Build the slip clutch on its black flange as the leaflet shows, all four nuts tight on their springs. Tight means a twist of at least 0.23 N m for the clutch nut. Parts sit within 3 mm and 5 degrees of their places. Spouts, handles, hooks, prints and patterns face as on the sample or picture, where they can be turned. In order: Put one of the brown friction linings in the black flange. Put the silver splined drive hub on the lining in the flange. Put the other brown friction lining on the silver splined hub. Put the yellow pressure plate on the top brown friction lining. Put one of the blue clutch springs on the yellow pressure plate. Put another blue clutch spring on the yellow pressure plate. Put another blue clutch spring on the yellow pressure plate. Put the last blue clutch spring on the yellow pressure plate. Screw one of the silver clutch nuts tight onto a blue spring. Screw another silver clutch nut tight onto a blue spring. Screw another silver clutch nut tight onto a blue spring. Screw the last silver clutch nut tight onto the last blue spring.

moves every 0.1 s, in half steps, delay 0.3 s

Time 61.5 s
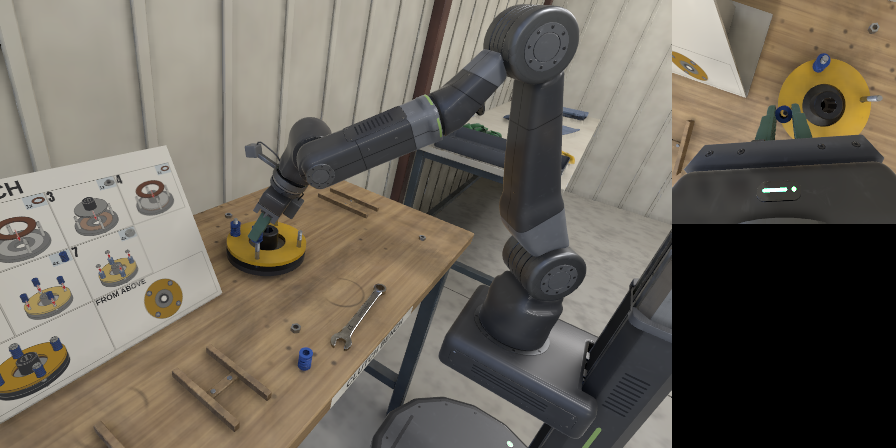C529 R474607423459591509521500598021e574502411

hold
R503498505
hold
hold
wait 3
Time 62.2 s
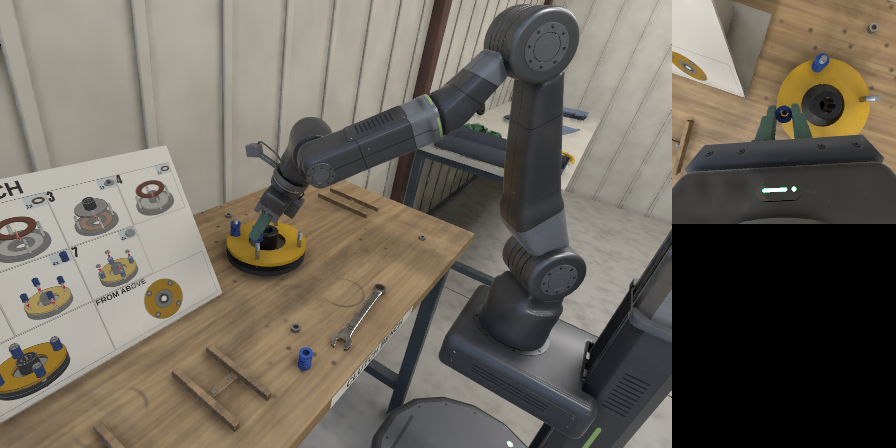C529 R474607424459591509521500598021e574502411

hold
R504500501
R504502501
R502506500
R502510500
R502514500
R504516501
R502522500
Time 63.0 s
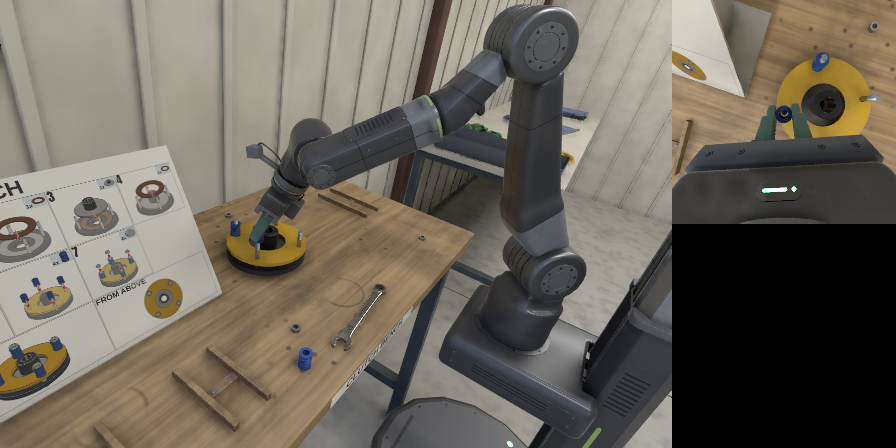C529 R474608424459591509521500598021e573502411

R502526500
R502528500
R504528501
R502520500
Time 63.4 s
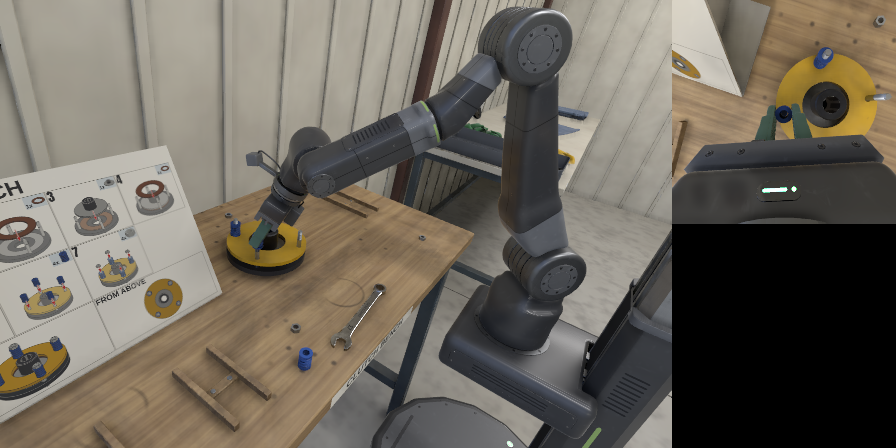C529 R474612424459591509521500598021e571503411

R502510500
hold
hold
hold
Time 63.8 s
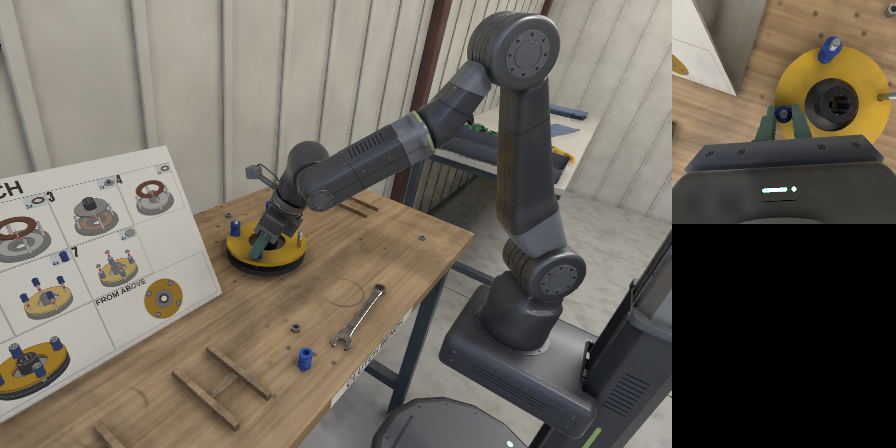C529 R474618424459591509521500598021e568505410

R502498502500500500514
hold
hold
hold
hold
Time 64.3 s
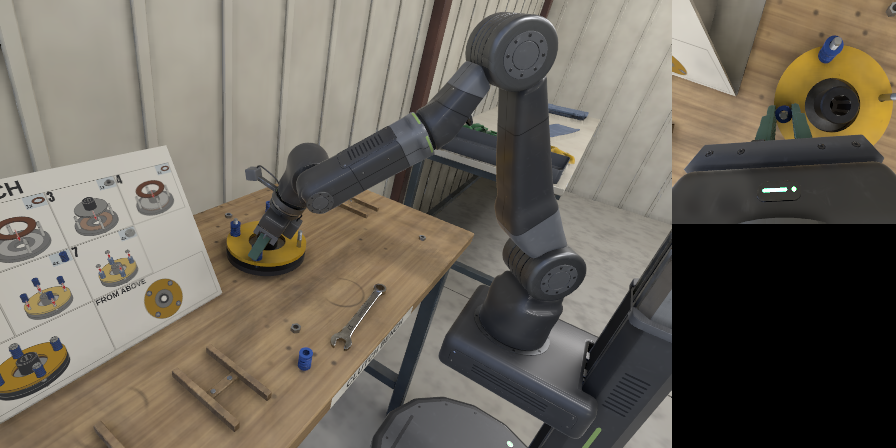C529 R474619424459591509521500598021e567505410

hold
R504490501
R504474501
R502450500
R501428504
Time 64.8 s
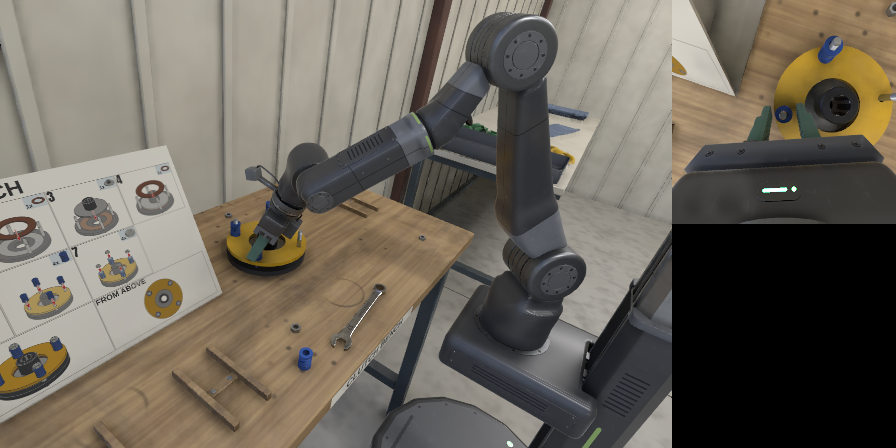C529 R474618424459591509521500598035e567505410

R503430519500502500507
R502450539500506500500
R497474568500512500500
R496496599500518500500
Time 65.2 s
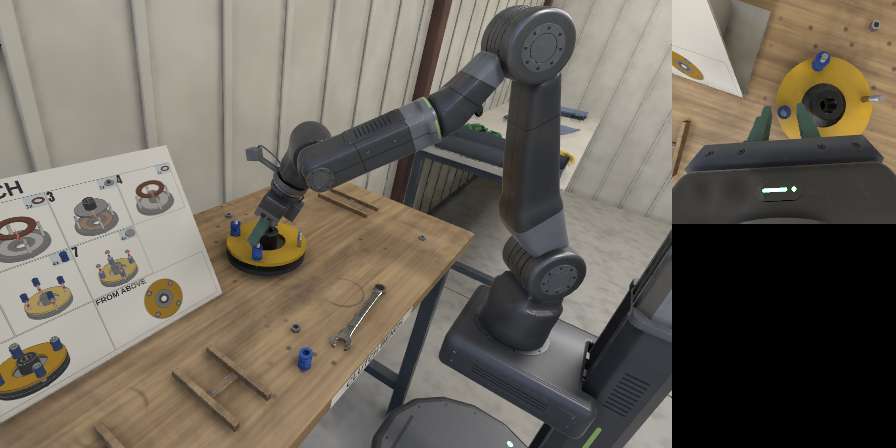C529 R474606425459591509521500598035e573502411

R495508619500522500500
R495510627500524500500
R495508631500524500500
R495508631500522500500
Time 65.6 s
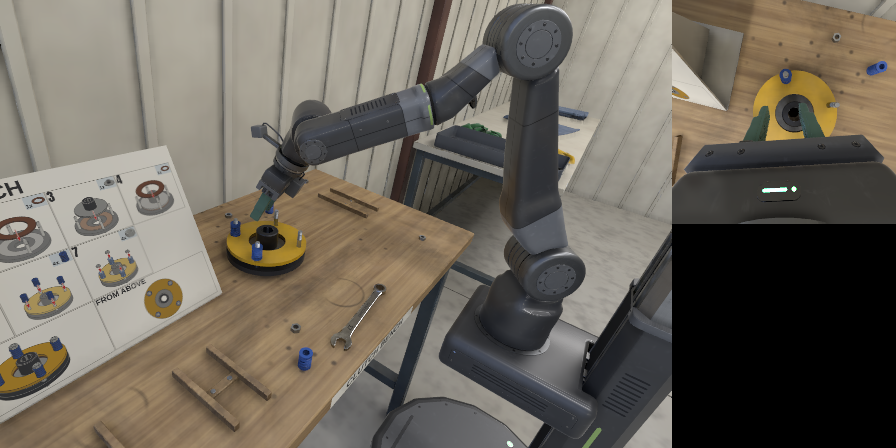C529 R473603442460591513531500595042e574501416

R496508625500522500500
R497508617502522500500
R498512601502518500500
R499520579502514502500
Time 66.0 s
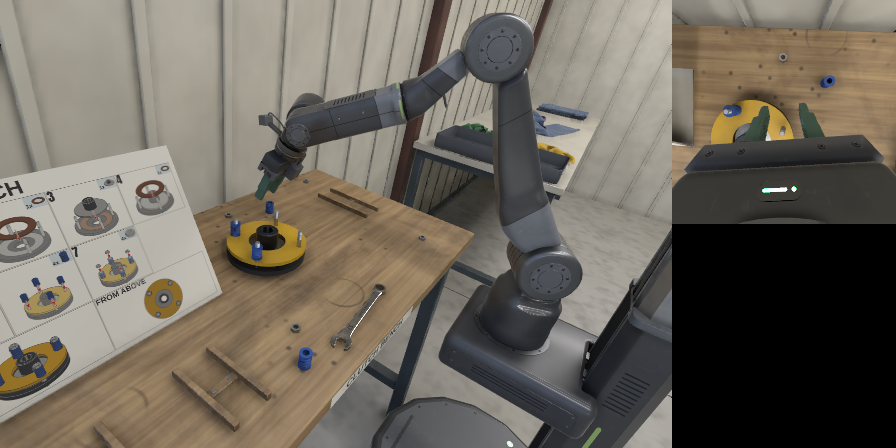C529 R471605471463591519547501588042e567505426

R499534555502510502500
R501550533502506500500
R501552518502504500500
R501538506
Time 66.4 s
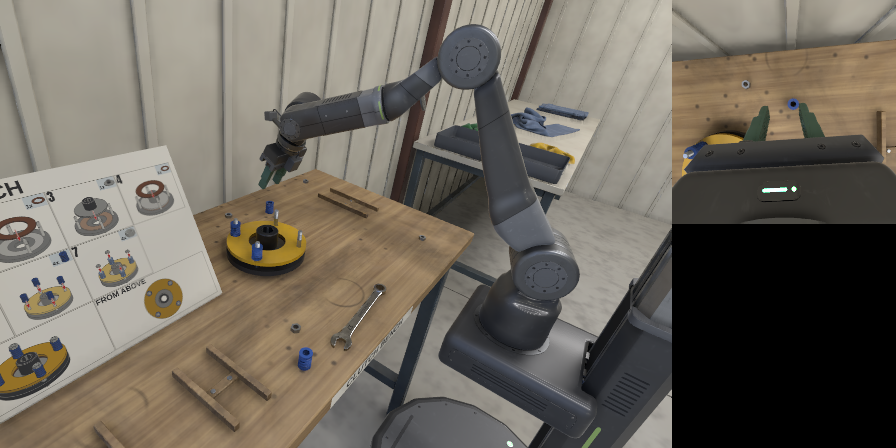C529 R470609491466591524558501581042e561511436

R502520500
hold
hold
hold
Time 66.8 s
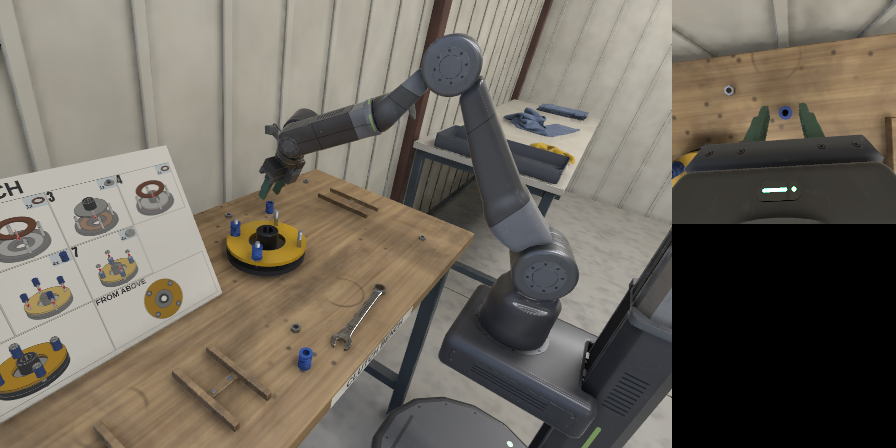C529 R470619495466591525560500580042e556515439

hold
hold
R500498498
hold
R502498498
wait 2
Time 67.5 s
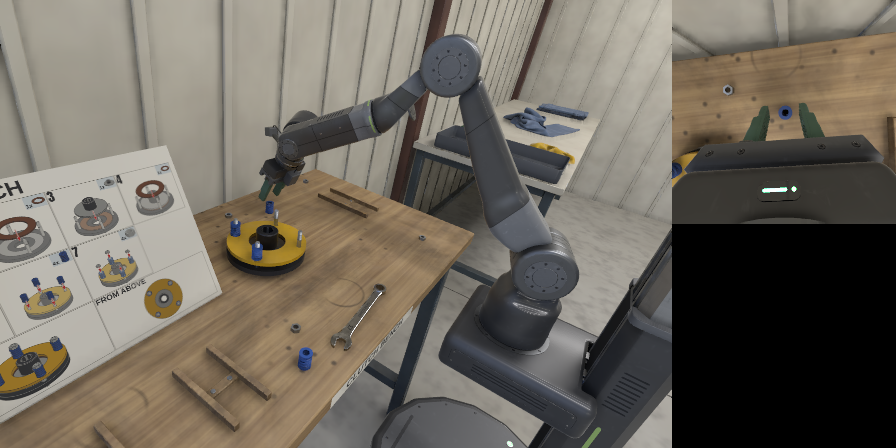C529 R470619494466591525560500580042e556516439

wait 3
R502508500
R504518501
R504526501
R504526501
R504524501
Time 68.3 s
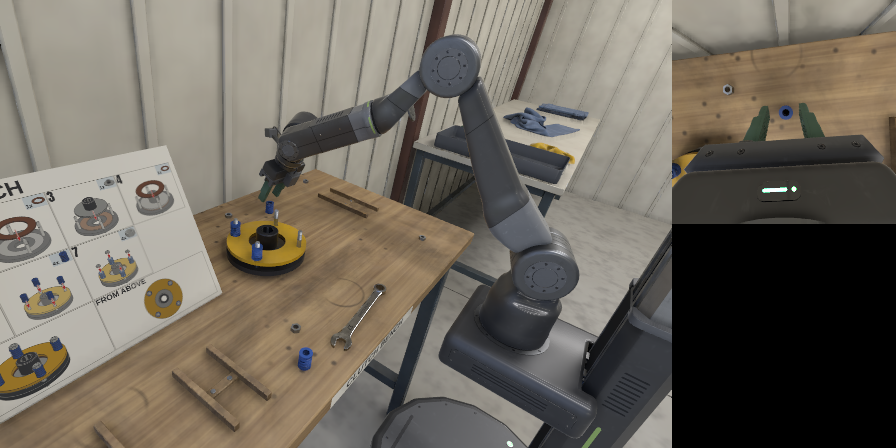C529 R470621494466591525560500580042e556516439

R502520500
R502514500
R502508498500500500460
R502504498500500500460
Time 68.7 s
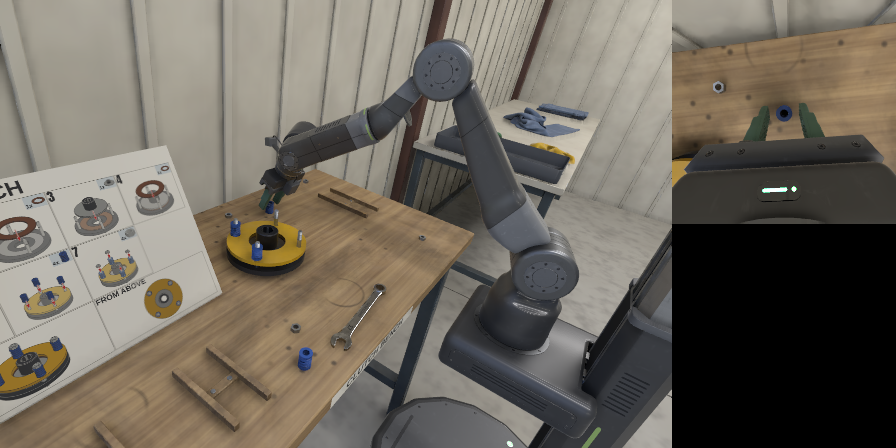C529 R471627495466591525560500580042e553518440

R502502500500500500460
R502500500
R502498500500500500473
hold
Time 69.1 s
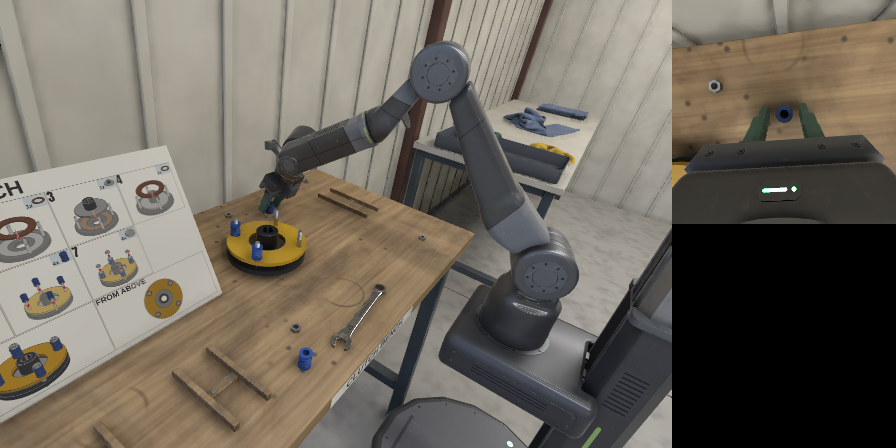C529 R471629494466591525560500580038e552519441

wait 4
R502484498
R502468498
R503442494
R504420487500498500500
R509414471500496500500
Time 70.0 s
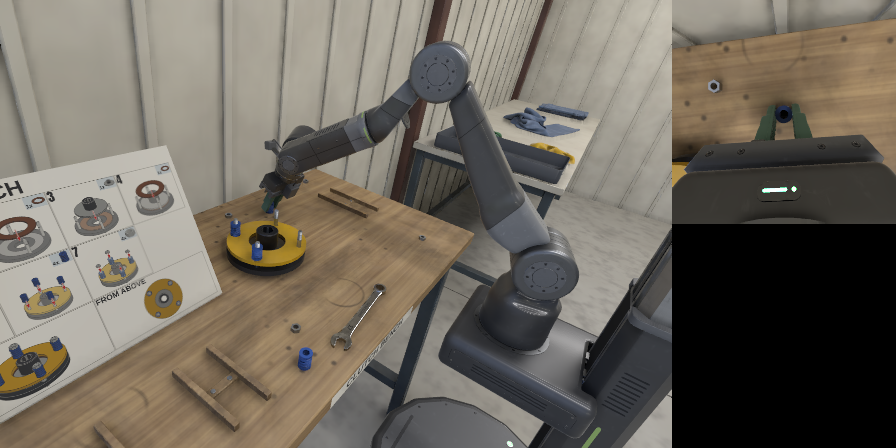C529 R471628495466591525560500580021e553519440

R514424454500494500500
R519446434500490500500
R521468420498488500500
R522486412498486500500
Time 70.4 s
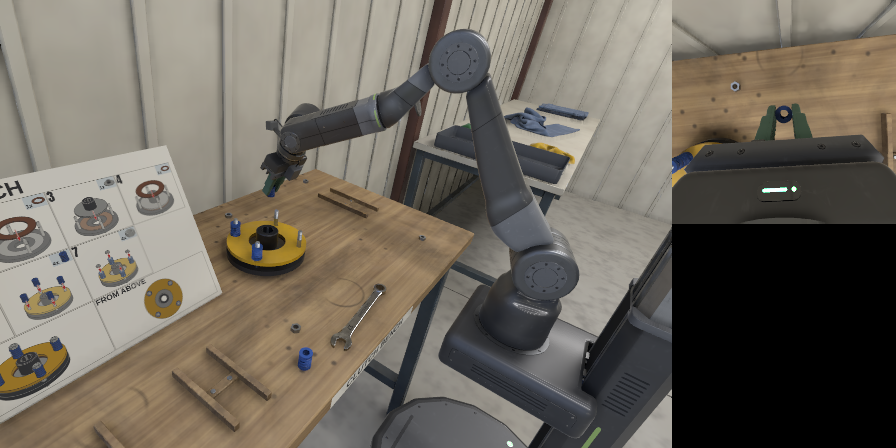C529 R471612491466591525559500581021e560512437

R522498414500486500500
R520504426500490500500
R517504444500492500500
R512506465500494500500
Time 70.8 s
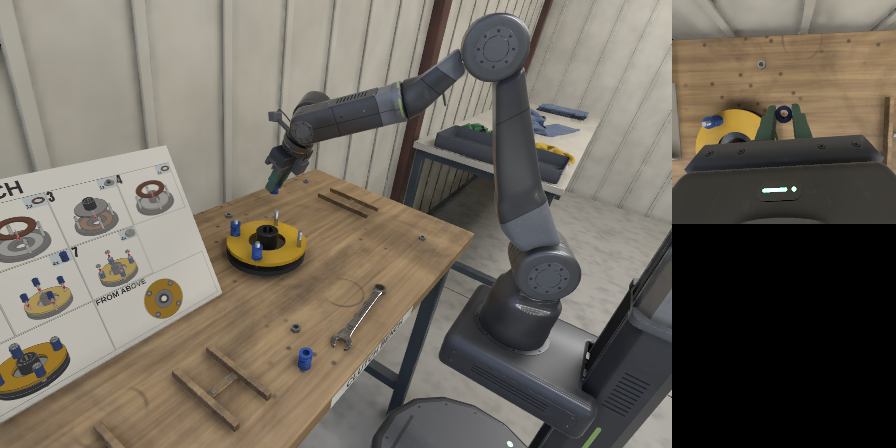C529 R475604475464591522552500586021e569505428

R507508481
hold
hold
hold
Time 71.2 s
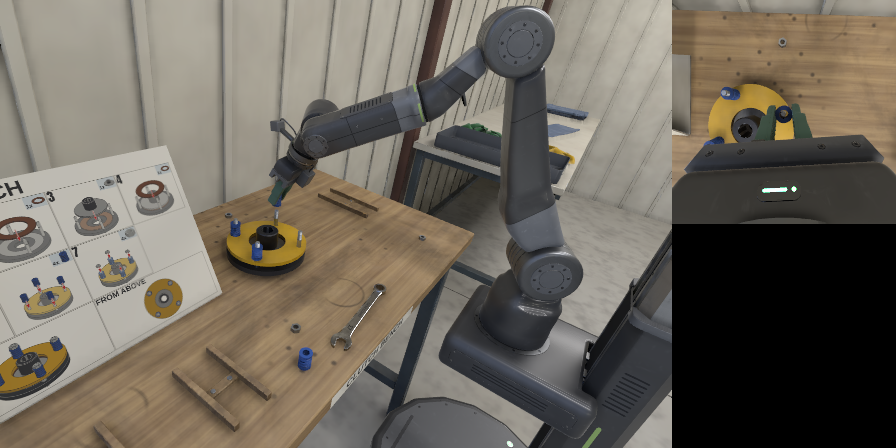C529 R479606462463591520546500589021e573502423

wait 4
R504500501
R504504501
R502508500
R502510498
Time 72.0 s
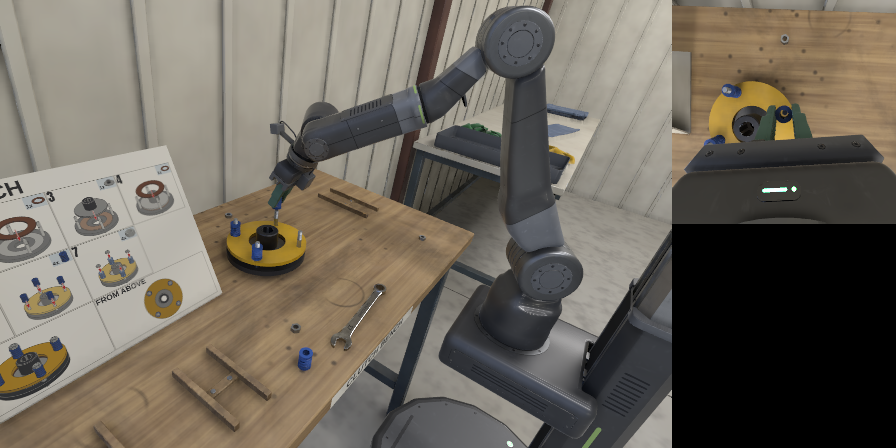C529 R479607461463591519546500589021e573502423

R502512498
R502516500
R502522500
R504526501
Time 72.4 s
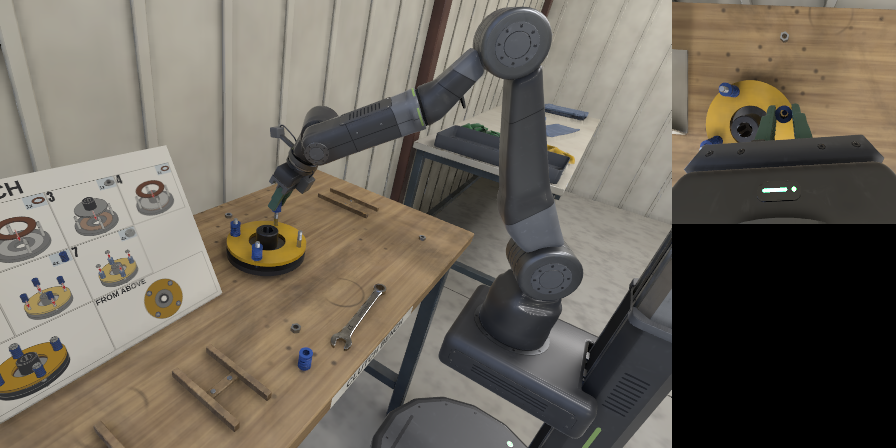C529 R479609461463591519546500589021e572503423

R504530501
R502528500
R502518498
R502510498
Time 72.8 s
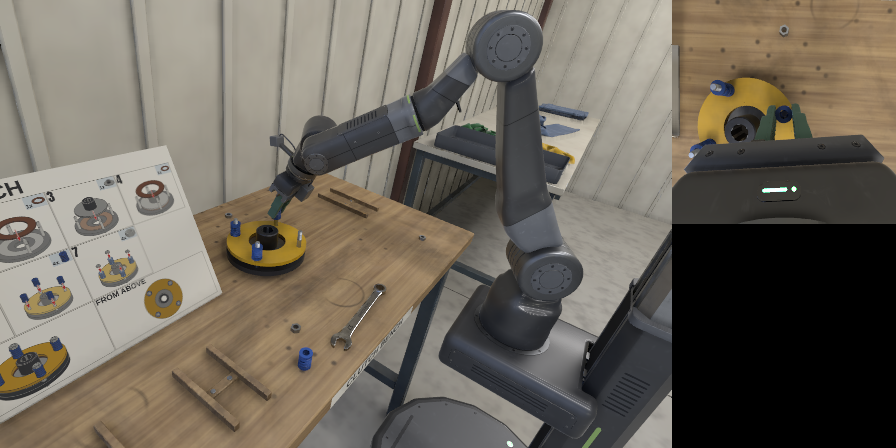C529 R479614461463591520546500589021e569504424

hold
hold
hold
R502498500500498500513
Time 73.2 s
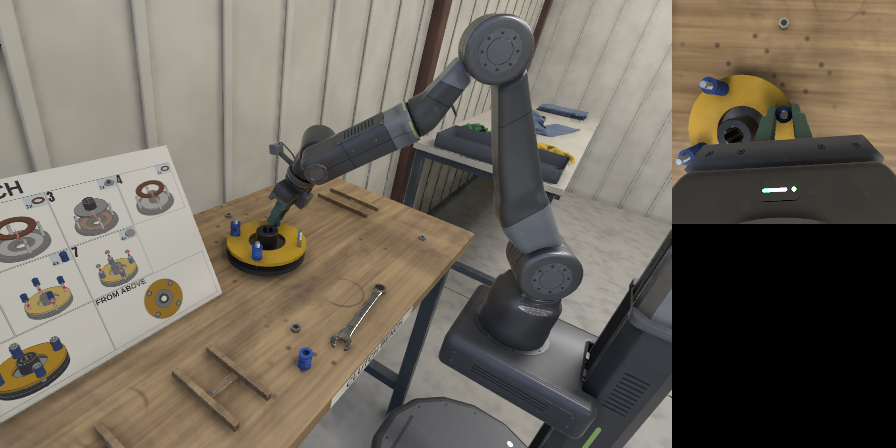C529 R479619461463591519546500589021e566506424

hold
hold
hold
hold
hold
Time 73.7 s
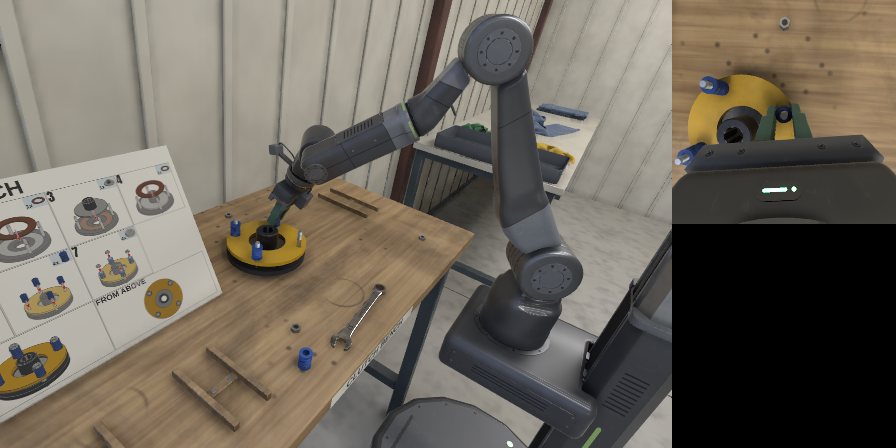C529 R479619461463591519545500589021e566506424

R504490501
R504472501
R502454498
R503442496
R507442483500498500507
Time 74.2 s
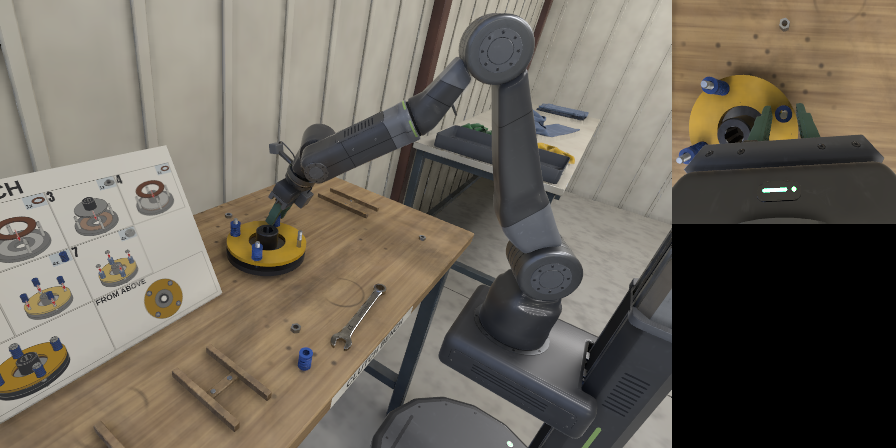C529 R479618461463591519545500589034e567506424

R515456458498492500500
R522472425498486498500
R529488395500482498500
R534502380500478498500
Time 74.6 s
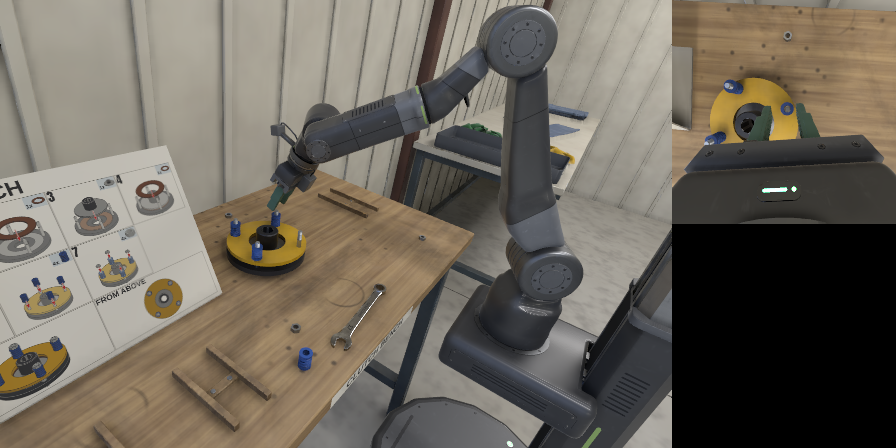C529 R480606458462591518544500590034e573502422

R536510376499478496500
R535514376498478498500
R535514374498476498500
R537514374498476498500
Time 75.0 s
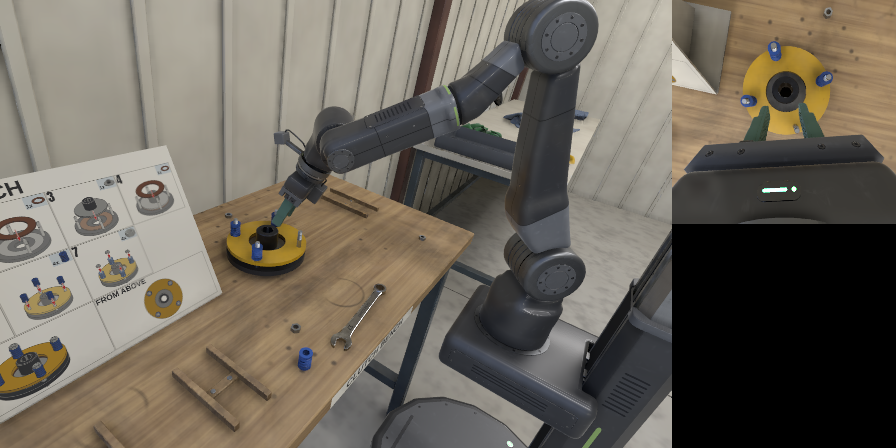C529 R486604435462591513530499595041e582498415

R537516374498476500500
R535516374498476500500
R535514374498476500500
R534514378498478500500
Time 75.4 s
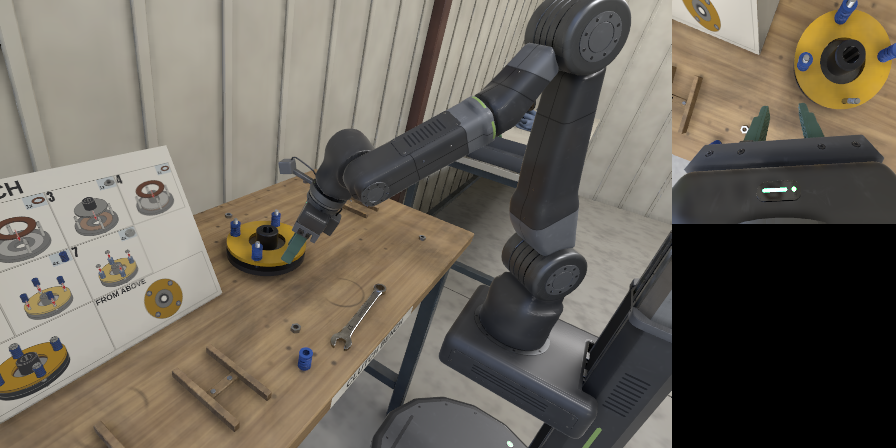C529 R493608407462592506513499599041e587496408

R533516386498478500500
R528522401498482500500
R521530424498486500500
R512532451498490502500
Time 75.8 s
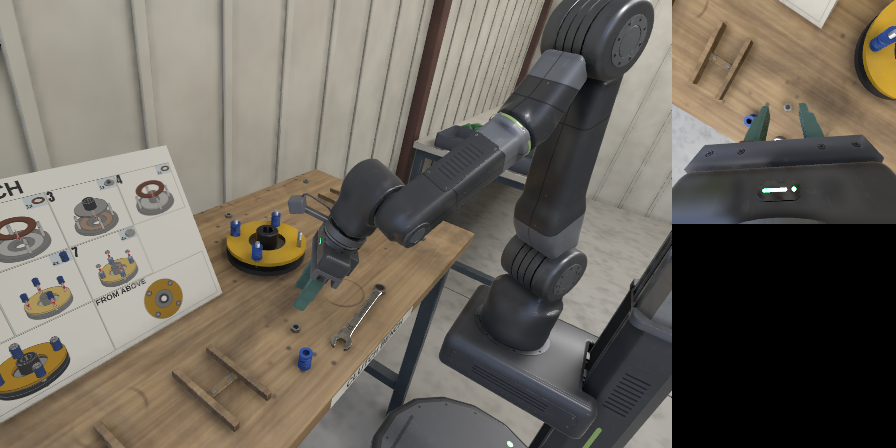C529 R501611380461592499496499600041e590496400

R506528479
R505518495498498500500
R502508500
hold
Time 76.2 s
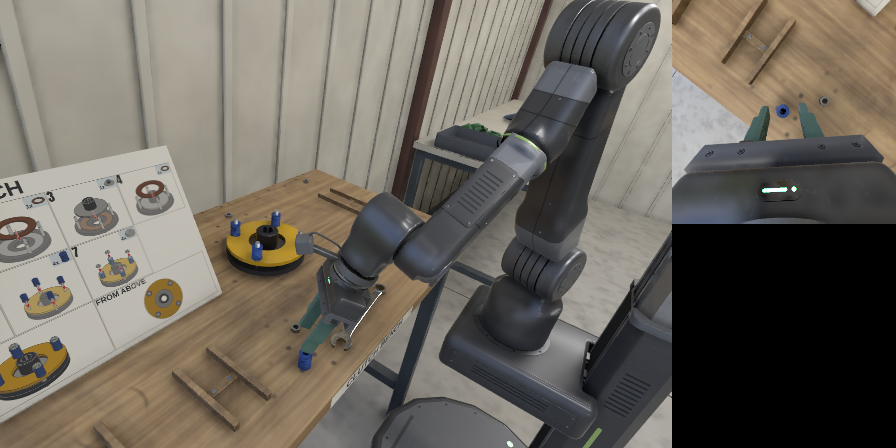C529 R504617365461592495486499599041e588498393

hold
hold
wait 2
R499500504
hold
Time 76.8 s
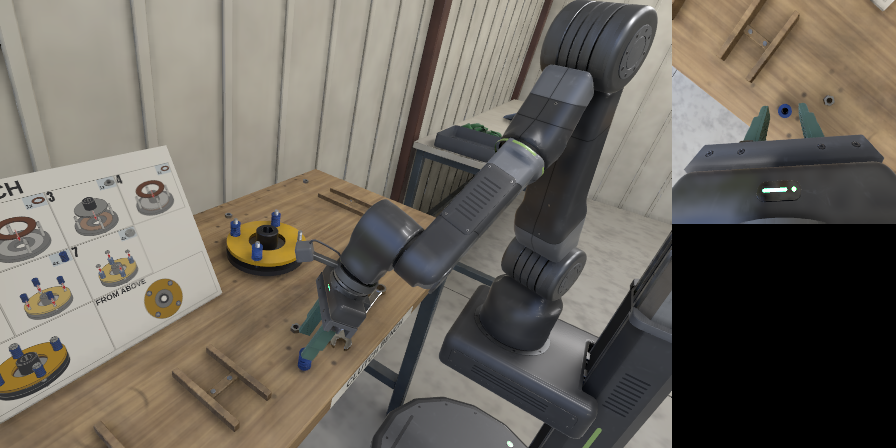C529 R505619365461592494486500599041e587499392

hold
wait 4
R502508500
R502518500
R502526500
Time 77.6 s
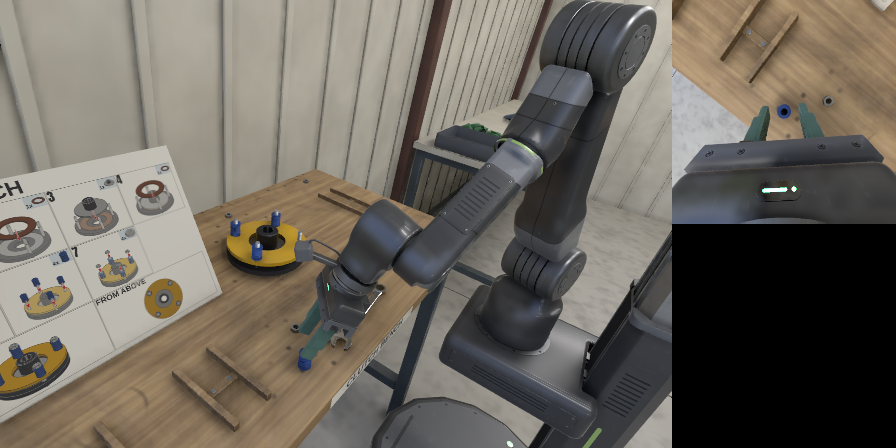C529 R504619365461592494486500599041e587499392

R502528500
R502526500
R502522502
R500514502
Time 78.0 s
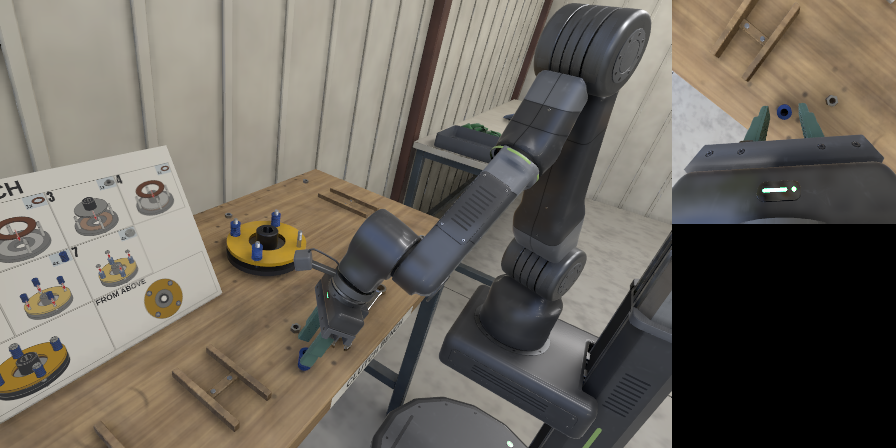C529 R505624365461592494486500599041e584500390

R500508502500500500460
R502504500500500500460
R502502500500500500460
hold
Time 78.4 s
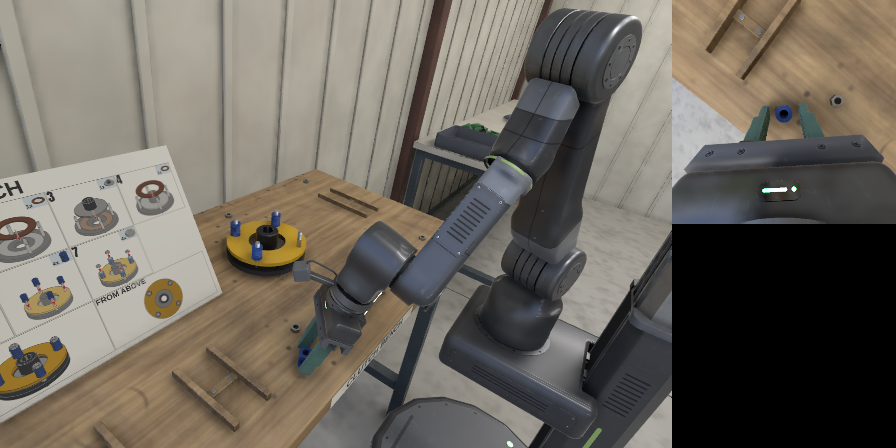C529 R504628365461592494486500599041e581502388

hold
R502498502500500500473
hold
hold
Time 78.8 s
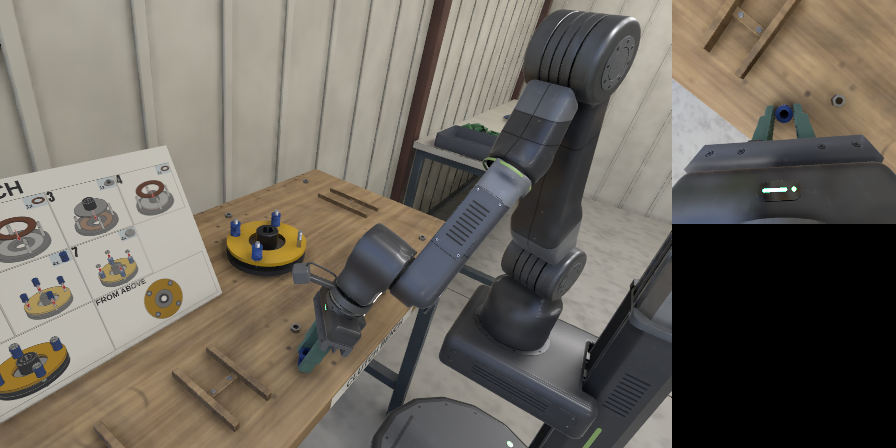C529 R505629365461592495486500599022e580503388

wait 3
R500490502
R501480508500502500500
R497474532500506500500
R492470560500510500500
R490466587500514500500
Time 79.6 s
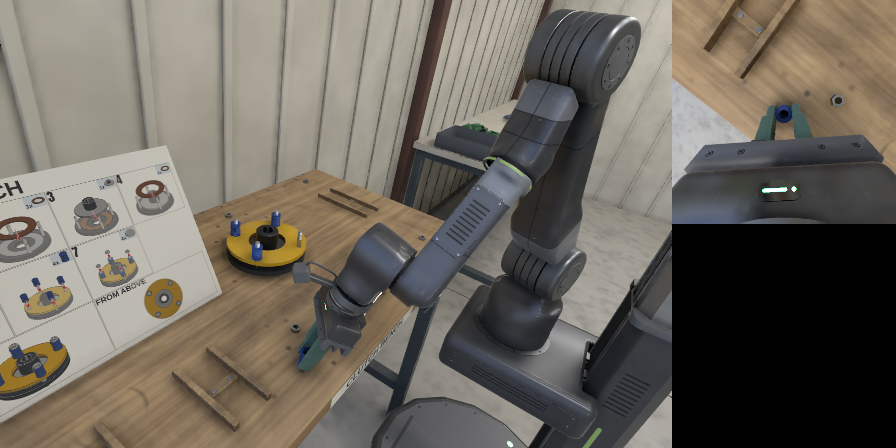C529 R504628365461592495486500599022e581502388

R489464606500518498500
R486464611500518498500
R486462613500518500500
R485462615502520500500
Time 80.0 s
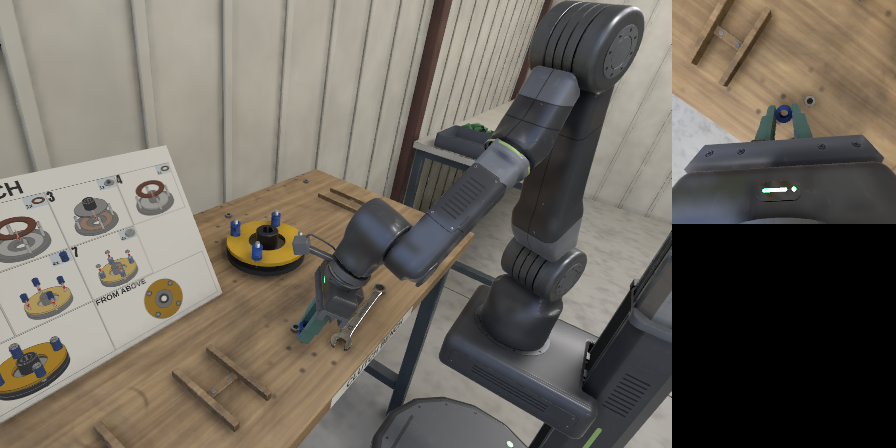C529 R503623374461592496491500600022e585499395

R487462615502520500500
R487462615502520500500
R487464613502520500500
R486468607502518500500
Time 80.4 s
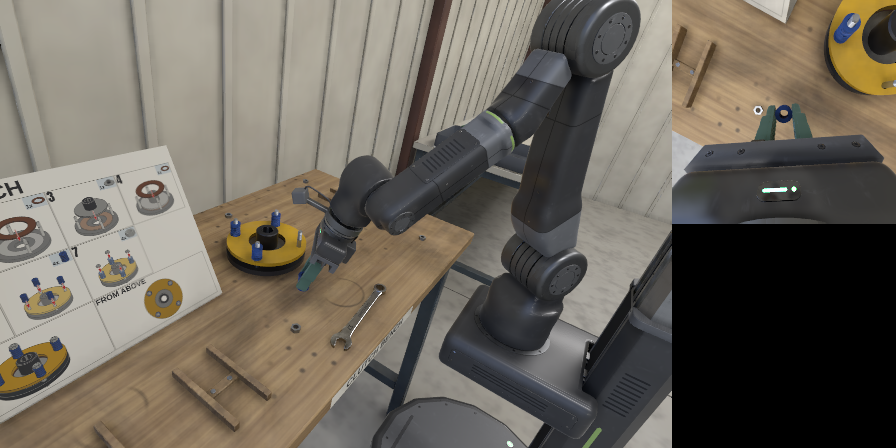C529 R500614401462592502507501600022e589496405

R488474597502516502500
R491486580502514502500
R494498560500510500500
R496508536500506500500
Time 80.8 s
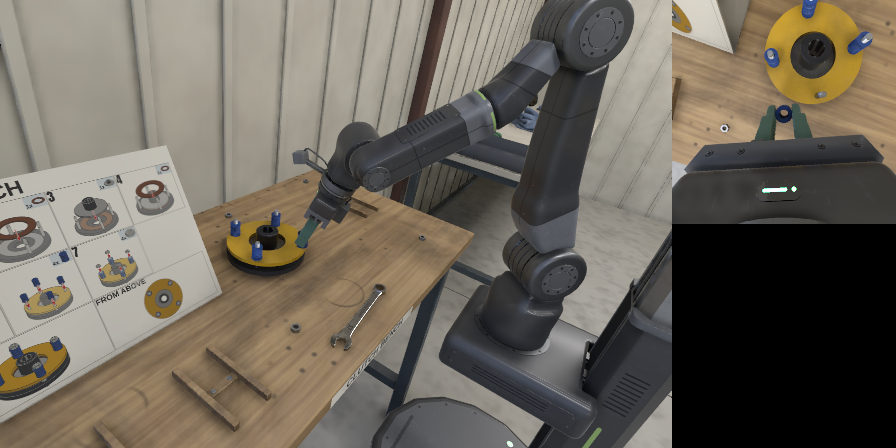C529 R497606426463592508521500598022e591495413

R499514518
R501510506
hold
hold
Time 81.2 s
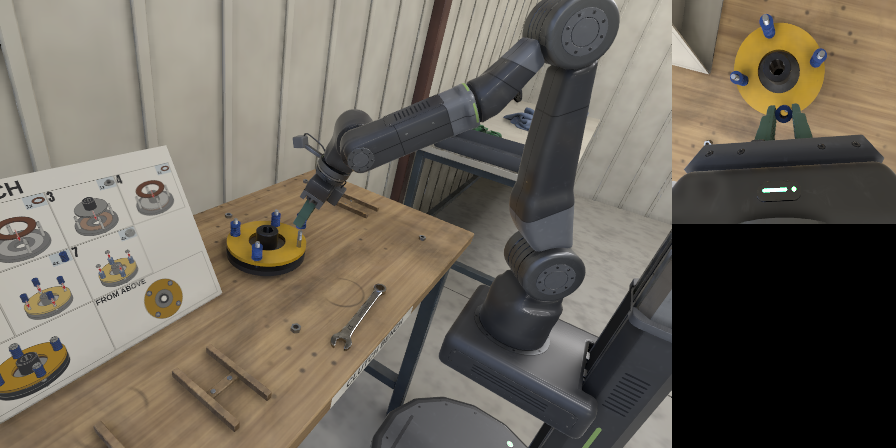C529 R495605439463592510529501596022e589496416

hold
hold
R502498498
hold
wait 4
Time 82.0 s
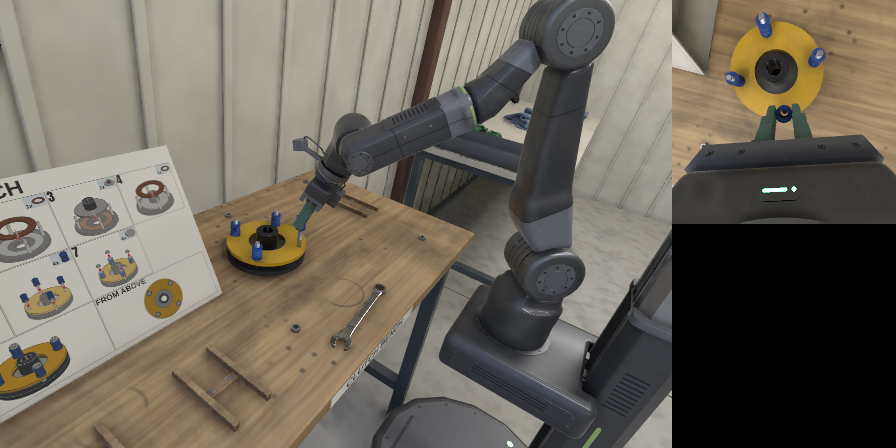C529 R495607440463592511529500596022e588496416

hold
R502500500
R502504500
R502508500
R502510500
R502512500
R502516500
R502522500
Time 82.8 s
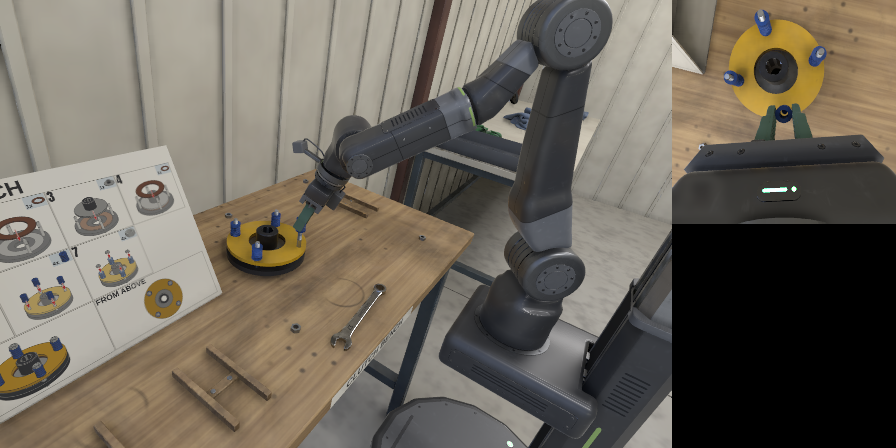C529 R495608440463592511529500596022e587496416

R502528500
R502530500
R502528500
R502520500
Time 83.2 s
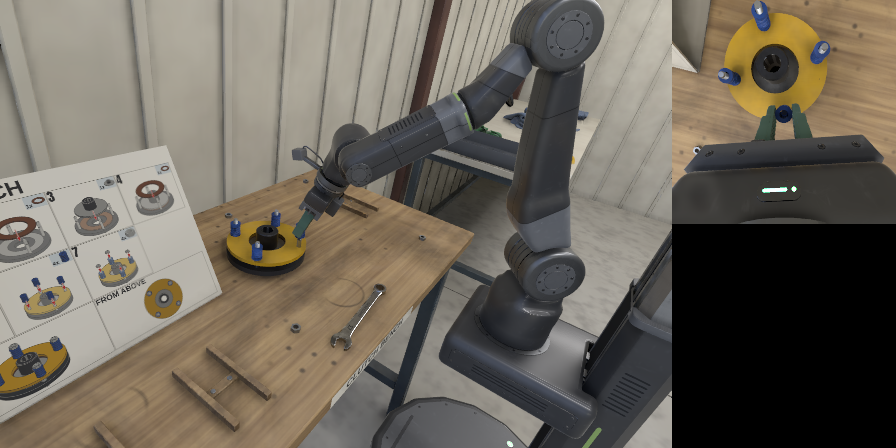C529 R495613440463592511529500596022e584497417

R502510500
R502504500
hold
hold
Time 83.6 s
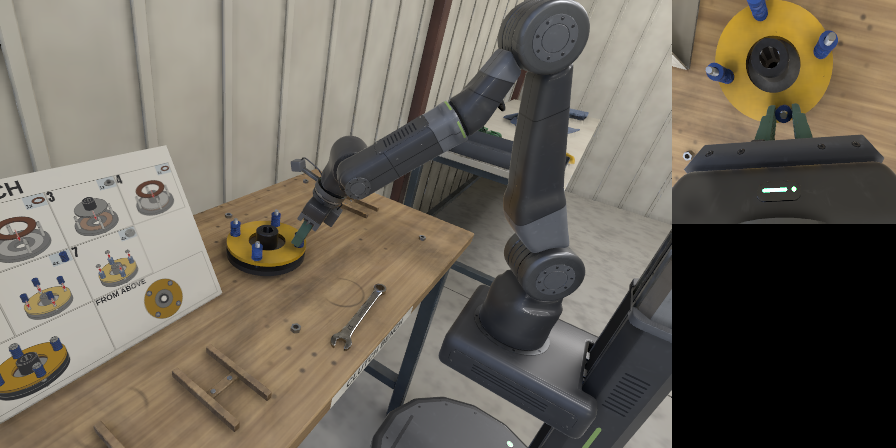C529 R495618440463592511529500596022e580499417

R502498500500500500513
hold
hold
hold
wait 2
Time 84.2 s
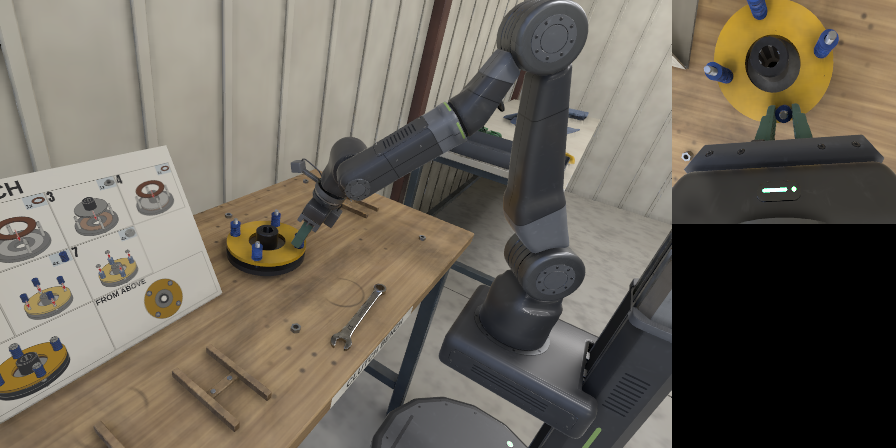C529 R495619440463592511529500596024e579499417

R502496500
R502482500
R502464500
R502448498
R503444494500502500496
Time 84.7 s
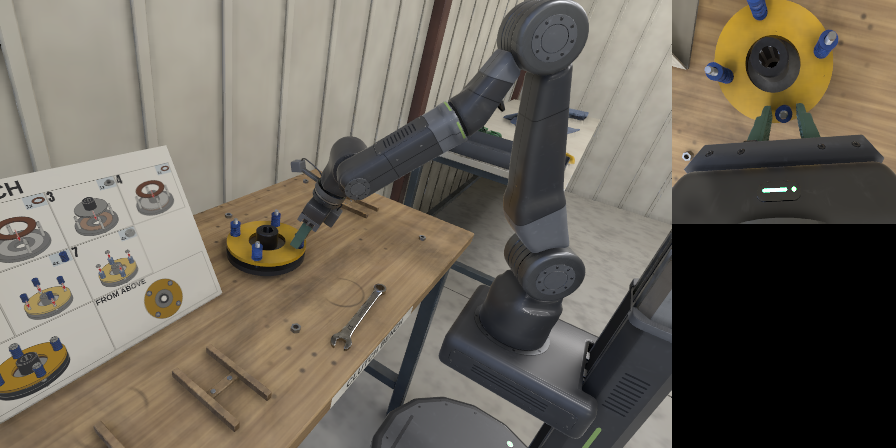C529 R495618440463592511529500596035e580499417

R505458472497506495500
R507482446494510489500
R508510414490514484500
R510532390487518480500
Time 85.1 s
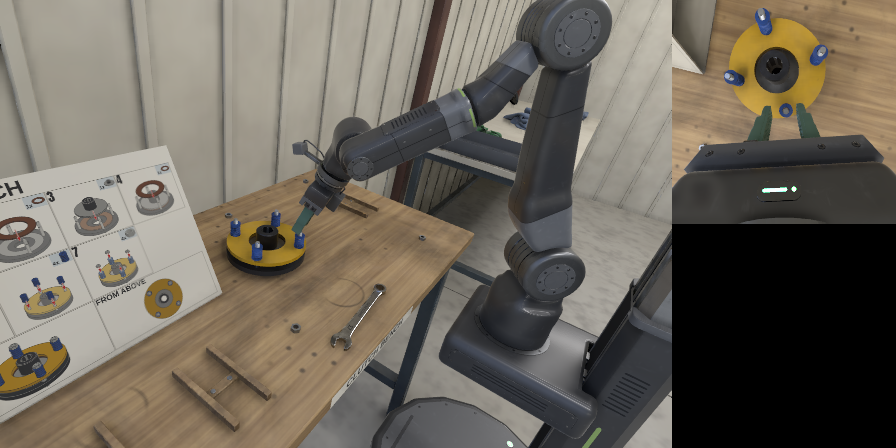C529 R495607439463592511530501595033e587496416

R512542380487522478500
R513548381487522478500
R513550385487520478500
R512546392489520480500
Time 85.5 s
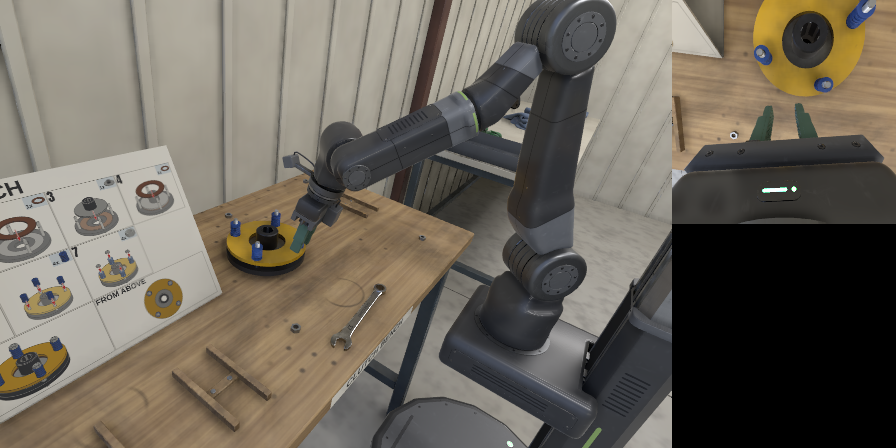C529 R497611418477597507541503591031e585497411

R511538411493516483500
R509528433494512485500
R505518456495508491500
R505510472497506495500
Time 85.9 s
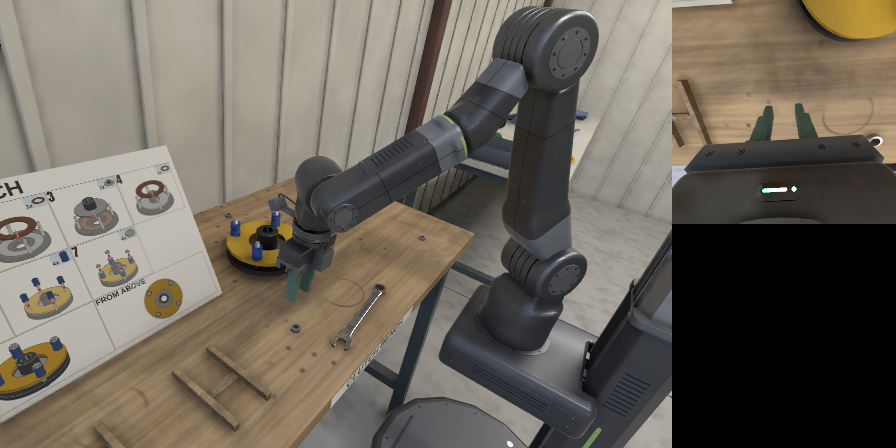C529 R499621394493600503556502583031e575502401

R504504488
hold
hold
hold
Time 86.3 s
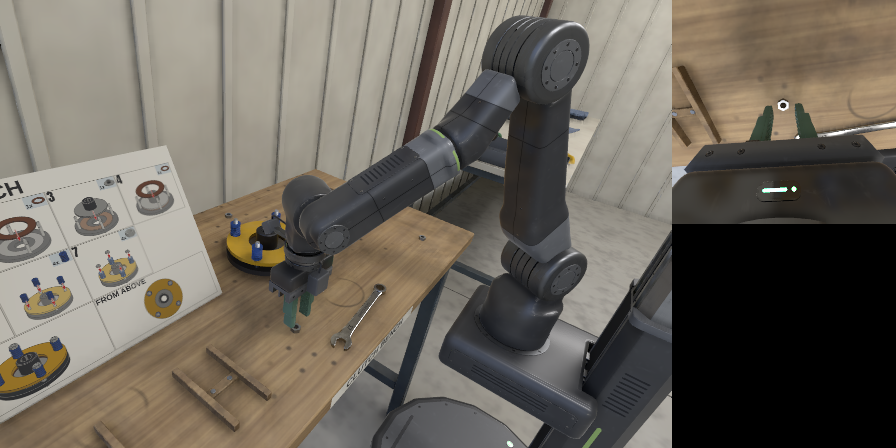C529 R500625385500600500561500580031e570506395

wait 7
R502508502500506500500
R502518502500514500500
R502522500
R502520500498504500500
R502516500
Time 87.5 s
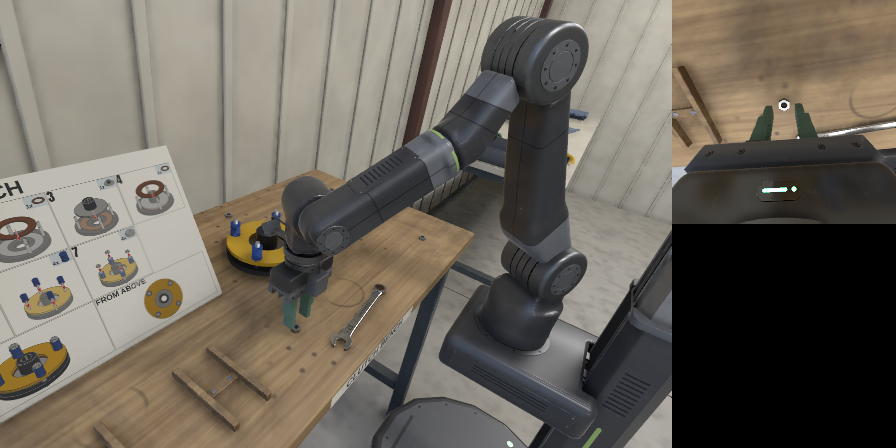C529 R500626385500600500562500579031e569506395

R502510502500500500469
hold
R502500500
R502500500
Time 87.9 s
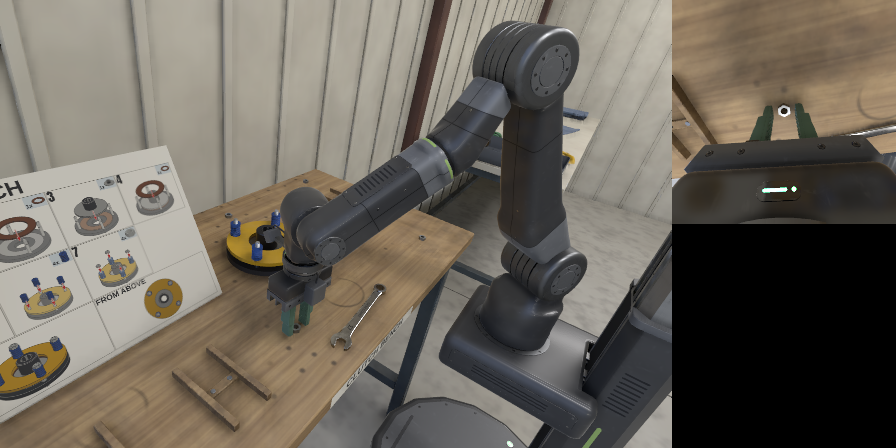C529 R500630385500600499566500575031e566508394

hold
hold
hold
hold
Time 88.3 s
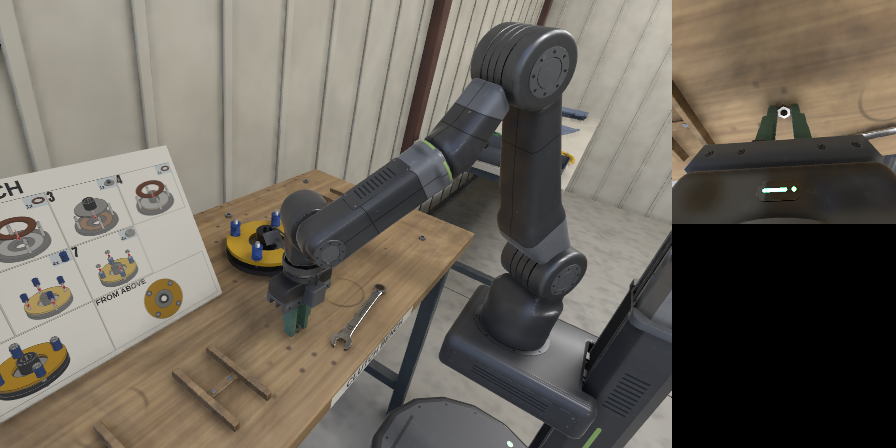C529 R500631385500600500566500575016e566508394

R502484502
R499466504
R494440513500498500500
R486420526500494500500
R470418548500490500500
R454432569500488500500
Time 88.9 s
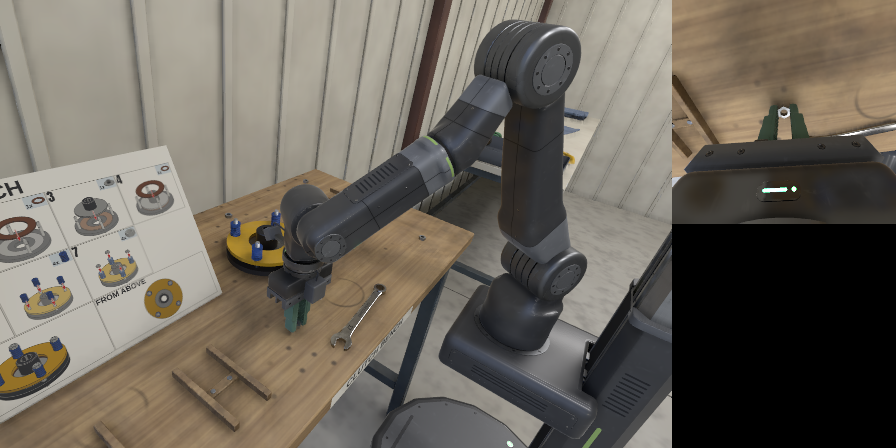C529 R500628385500600500566500575016e568507395

R441452586500484500500
R436468593500482500500
R435482599502480500500
R435492601502480500500
